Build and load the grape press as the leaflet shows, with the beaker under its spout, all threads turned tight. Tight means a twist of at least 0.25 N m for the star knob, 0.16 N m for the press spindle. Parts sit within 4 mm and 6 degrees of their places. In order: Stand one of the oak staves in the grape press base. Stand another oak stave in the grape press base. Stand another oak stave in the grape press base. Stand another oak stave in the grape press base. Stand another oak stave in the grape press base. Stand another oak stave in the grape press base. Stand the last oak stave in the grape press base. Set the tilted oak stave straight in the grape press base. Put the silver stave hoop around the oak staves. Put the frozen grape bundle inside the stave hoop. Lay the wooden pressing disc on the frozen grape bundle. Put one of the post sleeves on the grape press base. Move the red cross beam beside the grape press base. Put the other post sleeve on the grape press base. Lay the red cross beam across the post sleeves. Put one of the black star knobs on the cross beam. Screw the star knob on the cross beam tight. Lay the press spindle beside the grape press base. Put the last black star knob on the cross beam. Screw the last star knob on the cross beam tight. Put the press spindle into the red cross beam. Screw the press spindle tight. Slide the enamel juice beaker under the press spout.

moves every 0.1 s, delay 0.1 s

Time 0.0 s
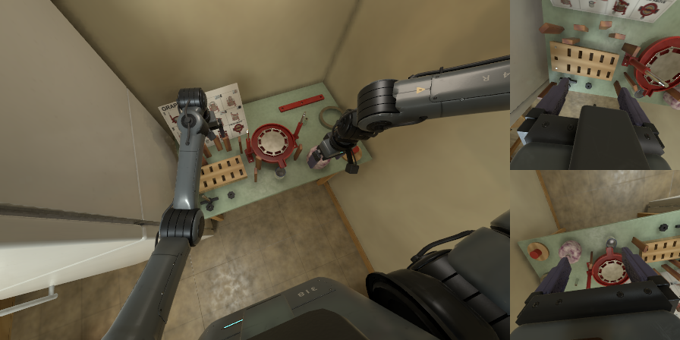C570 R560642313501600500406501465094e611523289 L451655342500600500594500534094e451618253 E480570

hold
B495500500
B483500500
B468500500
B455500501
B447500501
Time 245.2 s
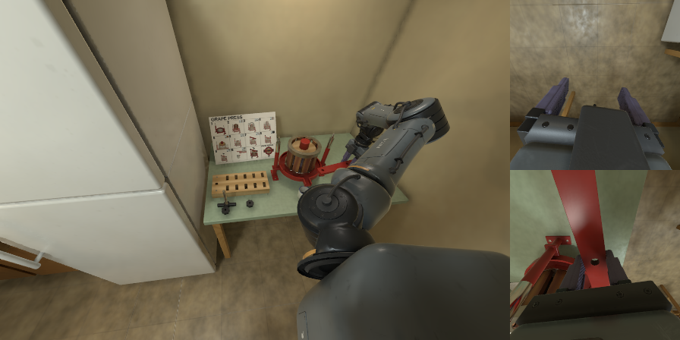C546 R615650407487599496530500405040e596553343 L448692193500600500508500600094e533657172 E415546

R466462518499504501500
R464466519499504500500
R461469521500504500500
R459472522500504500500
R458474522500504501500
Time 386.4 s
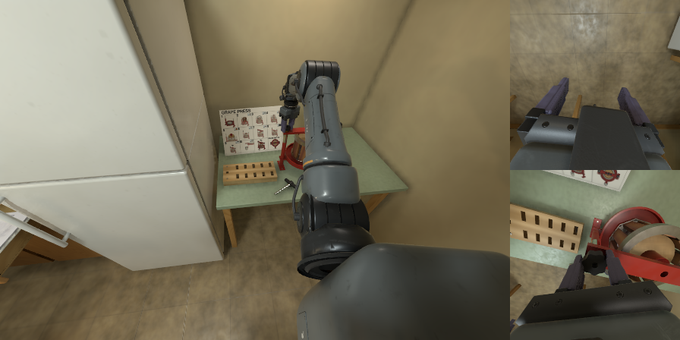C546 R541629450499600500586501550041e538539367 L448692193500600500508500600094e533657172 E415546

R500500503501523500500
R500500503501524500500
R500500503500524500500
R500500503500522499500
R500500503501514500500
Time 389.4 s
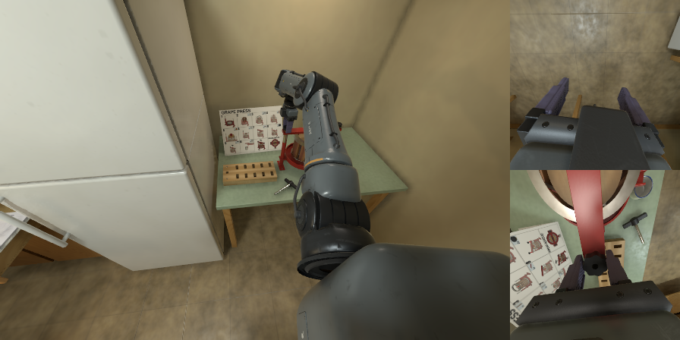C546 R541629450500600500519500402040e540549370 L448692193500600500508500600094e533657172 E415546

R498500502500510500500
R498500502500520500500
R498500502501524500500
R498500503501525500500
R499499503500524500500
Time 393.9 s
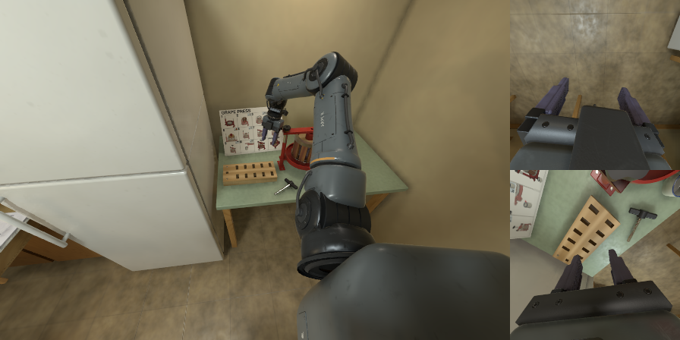C546 R515635432485599491585508447050e546537365 L448692193500600500508500600094e533657172 E415546

R497510492501481504500
R498510492502482504500
R499510492502482504500
R500510492502482504500
R500509493503482504500
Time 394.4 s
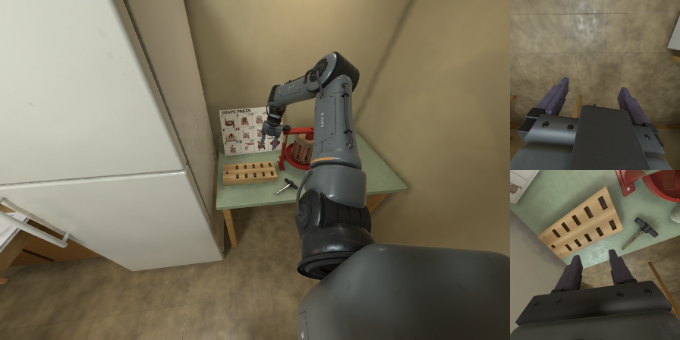C546 R514641427483598488597515481050e546537365 L448692193500600500508500600094e533657172 E415546

R501509493503482504500
R501510492502481505500
R502510492502481505500
R503510493503482504500
R504510493503482504500
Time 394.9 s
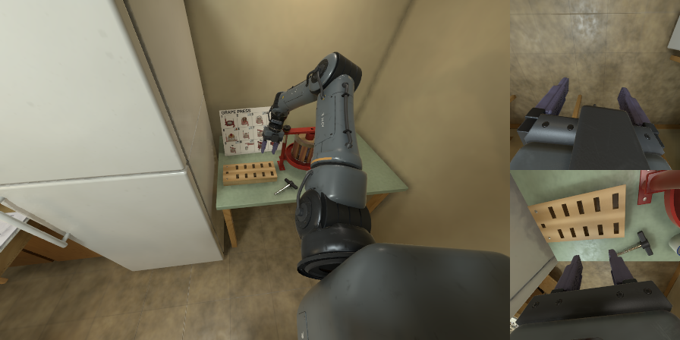C546 R515646423479597486596523517050e548537365 L448692193500600500508500600094e533657172 E415546

R504510493503482505500
R503508494502486504500
hold
hold
R500500500500500500500
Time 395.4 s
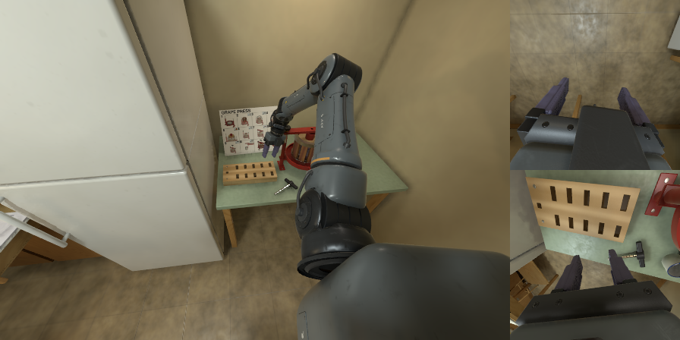C546 R516650421477596484588527539050e548537365 L448692193500600500508500600094e533657172 E415546

hold
R502502499501496501500
R504506496502489503500
R505509493503483504500
R505510492504482505500
R506510493504482505500
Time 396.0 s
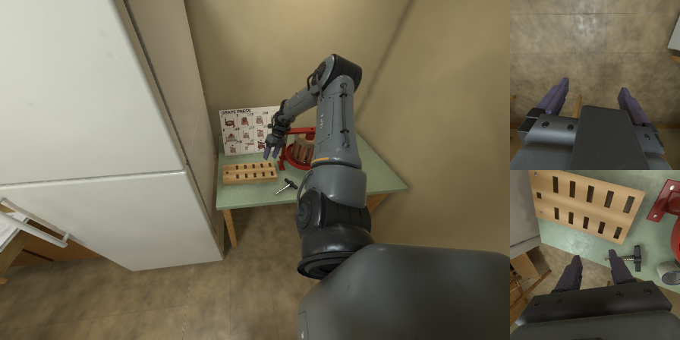C546 R518652419476596483580529552050e548538365 L448692193500600500508500600094e533657172 E415546

R507510493504482505500
R507510493504482506500
R508509493504482506500
R509510493504482505500
R509510493504482505500
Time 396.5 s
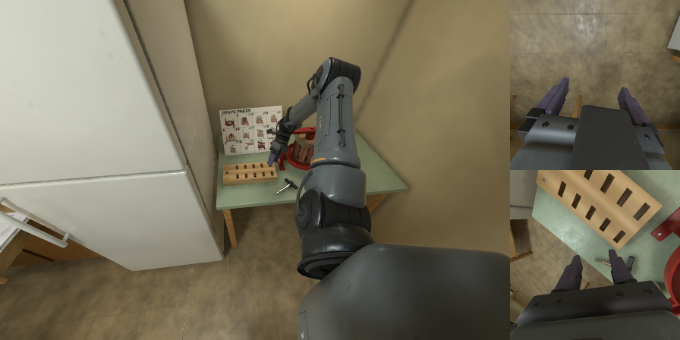C546 R522658415472594482554531578050e549539365 L448692193500600500508500600094e533657172 E415546

R508510493504483506500
R509510493504483506500
R510510493504482505500
R510509494505482505500
R510509494505483506500
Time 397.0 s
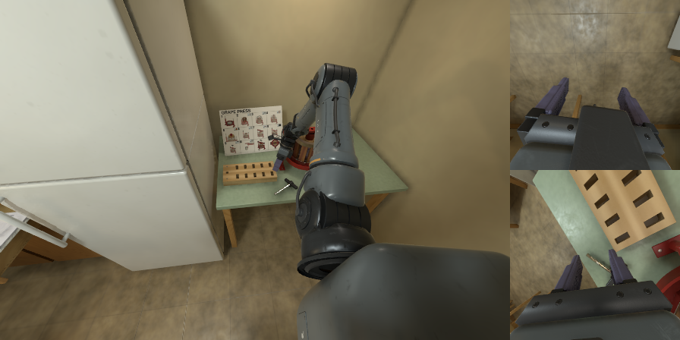C546 R527664411470593479521528594050e548542367 L448692193500600500508500600094e533657172 E415546

R511510493505483506500
R511510493505483506500
R511510493505483506500
R511510493505483506500
R512510493505483506500
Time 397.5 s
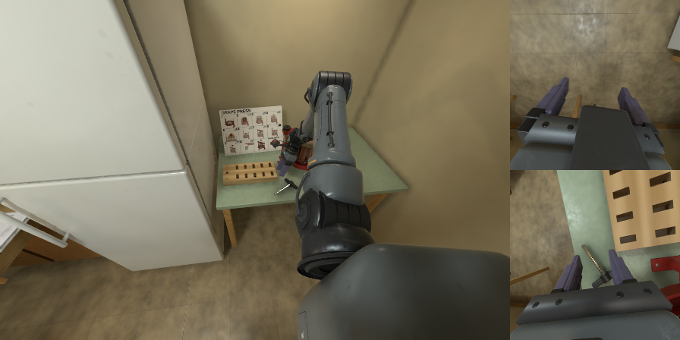C546 R532669408466591477486519597050e548546368 L448692193500600500508500600094e533657172 E415546

R512510493505483506500
R512510494506483507500
R512509494505484506500
R510508494505486505500
R508506495504489504500
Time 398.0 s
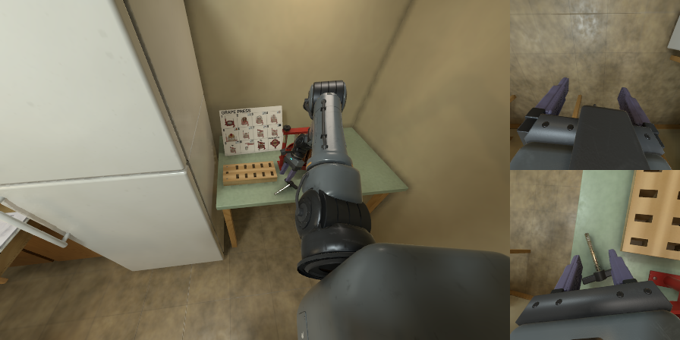C546 R539674404463590475454506589050e549553370 L448692193500600500508500600094e533657172 E415546

R505504497502493503500
R503502499501496502500
R501501500
hold
hold
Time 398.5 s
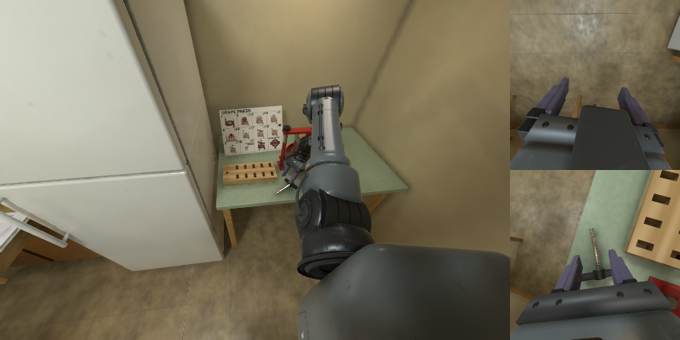C546 R541676403462589474443500582050e549556371 L448692193500600500508500600094e533657172 E415546

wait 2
R501511500499500499500
R501522499498500499500
R500527498497500500500
R501526499497500500500
R501523501498500499500
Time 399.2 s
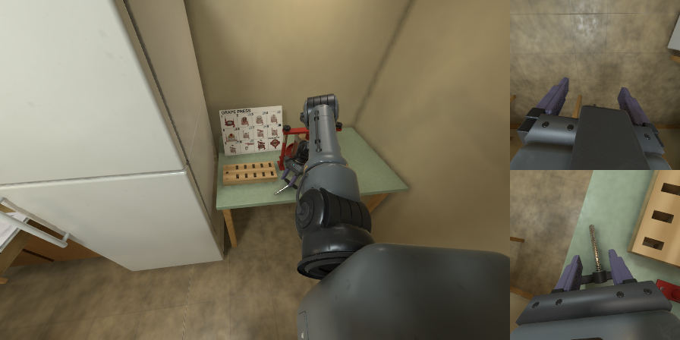C546 R542684402463588472444503583050e548565372 L448692193500600500508500600094e533657172 E415546

R501520504e483545501
R499517501499500500500e483549499
R499513495497500500500e491539496
R501508496e498522497
Re500509499
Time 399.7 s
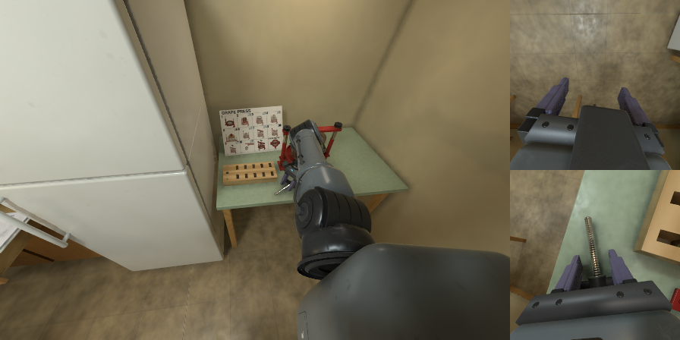C546 R542694402464588468443506582050e542587372 L448692193500600500508500600094e533657172 E415546

hold
R500501500500500500500
R500501500500500500460
R500501500500500500460
R500501500500500500460
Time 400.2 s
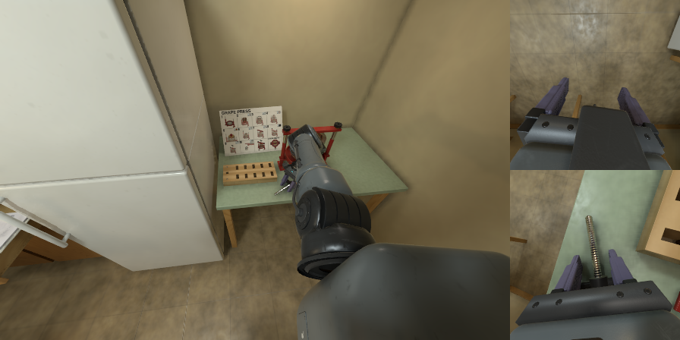C546 R542695402463587468444506582050e542590371 L448692193500600500508500600094e533657171 E415546

hold
hold
R500500500500500500464
hold
hold
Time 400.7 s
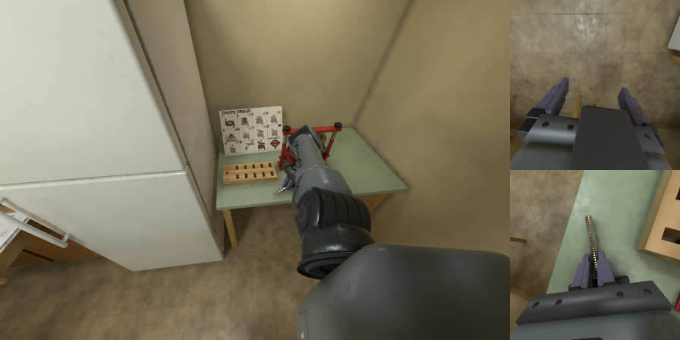C546 R542695402463587468444506582013e542590371 L448692193500600500508500600094e533657171 E415546

hold
hold
R501493501e502482502
R502481503501500499500
R503472502
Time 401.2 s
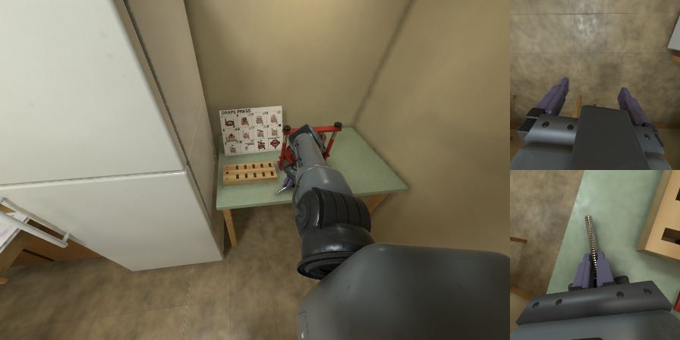C546 R542694402463587468444506582012e542587372 L448692193500600500508500600094e533657172 E415546

R509469501503499497500
R519469503509497493500
R525470505512496490500
R528471507513496489500
R529472507513496489500
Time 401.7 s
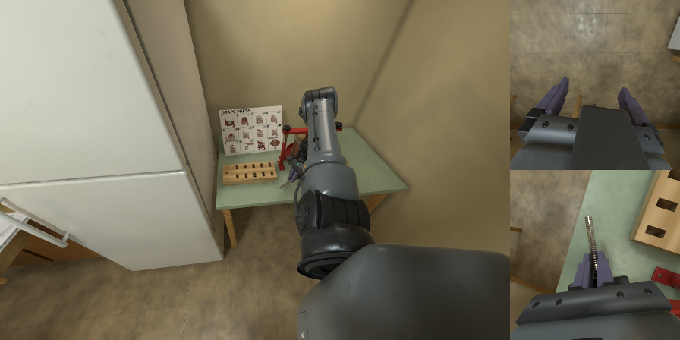C546 R549678404472594478441502581012e545555371 L448692193500600500508500600094e533657172 E415546

R530472507514496488500
R530472507514496488500
R530471507513496488500
R530471507512496488500
R530470507512496487500
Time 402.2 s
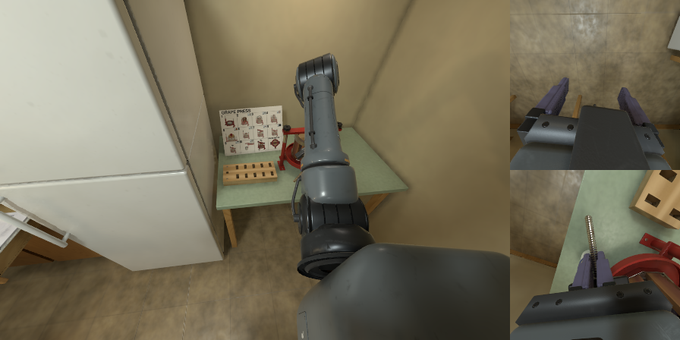C546 R565663407494600502435495575012e537536365 L448692193500600500508500600094e533657171 E415546

R530471506512496487500
R530471506512496487500
R530470507512496487500
R530469507512496487500
R529470507512496487500
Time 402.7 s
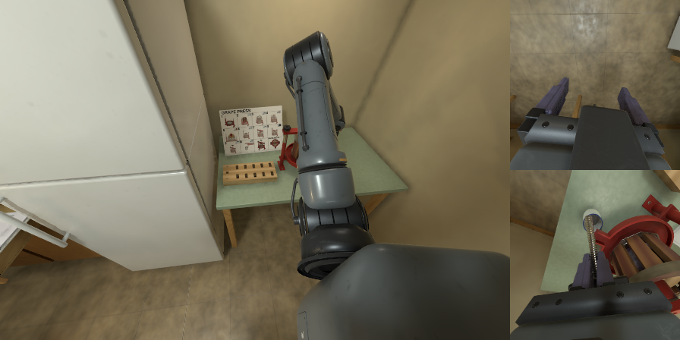C546 R582647411517595525427495569012e528527360 L448692193500600500508500600094e533657172 E415546

R528470506511497487500
R525473505510497488500
R520479504508497490500
R514485503505499493500
R508491502503500496500
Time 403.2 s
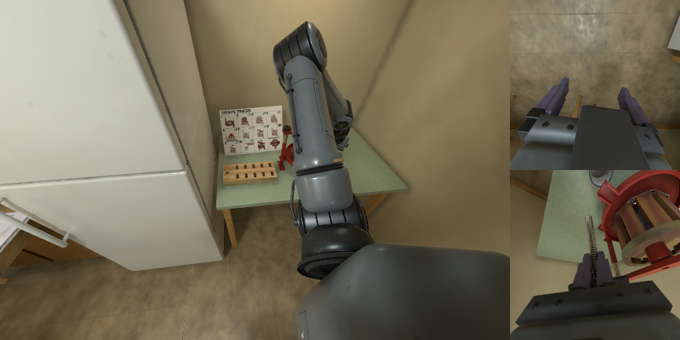C546 R596632414535582545422499563012e522523357 L448692193500600500508500600094e533657172 E415546

R504495501502500498500
R503497500501499499500
R502497501501499499500
hold
hold
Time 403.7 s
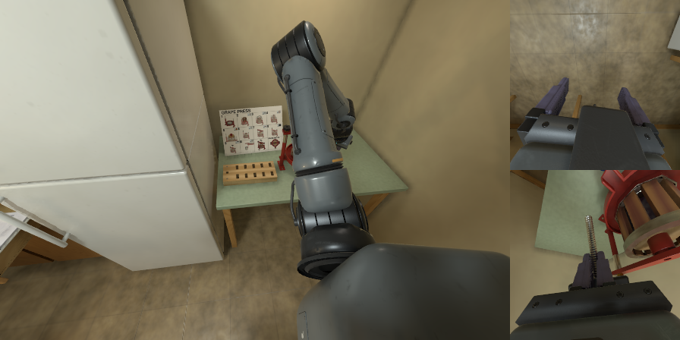C546 R598629414538579548422500562012e521523357 L448692193500600500508500600094e533657172 E415546

hold
B504498500
B514494500
B528488500
B541483500
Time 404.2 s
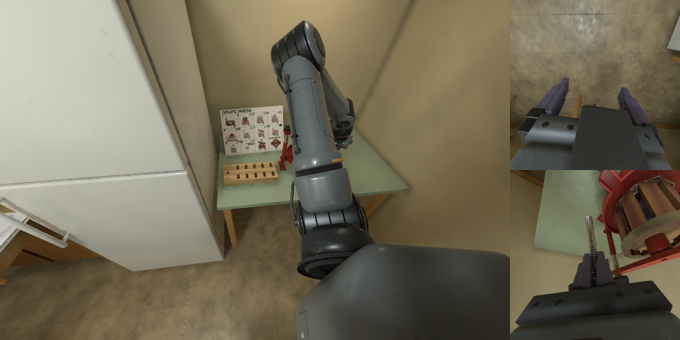C546 R599629414538579548422500562012e522523356 L449692193500600500507500600094e535656171 E414546

B549480500
B551479500
B547481499
B538485499
B525490500
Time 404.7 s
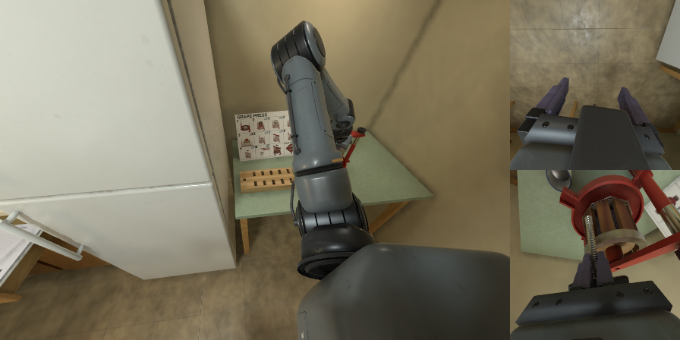C546 R598629415538579548422500562012e524523356 L448692193500600500508500600094e536657170 E415546

R503500498
hold
hold
hold
hold
